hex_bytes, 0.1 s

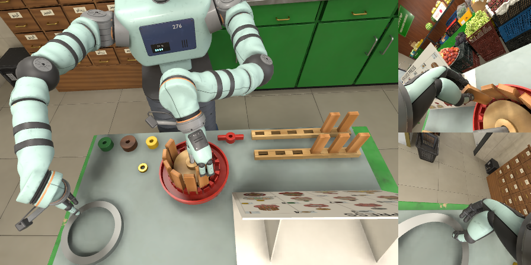R -410 627 220, 20 96 -21, -66 29 69, 31, tips 13 17 105, 20 61 105, 6 61 105. L -36 507 267, 0 100 0, -48 0 88, 8, tips 13 -29 105, 20 -49 105, 6 -49 106. Base. Camera 686, -7 80 60, 100 8 0

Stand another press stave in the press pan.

8008008008008008009E28008008008008008008008008007FA80080980E7FB800FFF800800800800800800800800800800800800
